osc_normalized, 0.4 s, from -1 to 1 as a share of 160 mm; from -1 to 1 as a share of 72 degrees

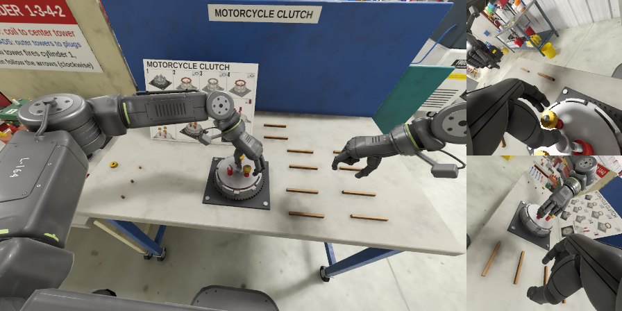R 425 -251 152, 0 0 -100, 34 94 0, 27, tips 13 12 105, 12 66 105, 5 37 62, -8 34 55, -18 33 50. L 450 -2 98, 0 0 -100, 36 93 0, 37, tips 14 -14 104, 20 -64 105, 5 -64 105, -8 -35 53, -18 -33 49. Base. Camera 132 7 508, 66 7 -75, 10 -99 0

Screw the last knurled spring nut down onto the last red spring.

[0.001, -0.002, -0.001, 0.000, 0.000, 0.000, 0.34, 0.000, 0.000, 0.000, 0.000, 0.000, 0.000, 0.000, 0.000, 0.000, 0.000, 0.000, 0.000, 0.000, 0.000, 0.000, 0.002, 0.003, -0.003, 0.003, -0.006, 0.355, 0.08, -0.006, -0.003, 0.000, 0.000, 0.000, 0.000, 0.000, 0.000, 0.000, 0.000, 0.007, 0.010, 0.000, 0.000, 0.000, 0.000, 0.000, 0.000]
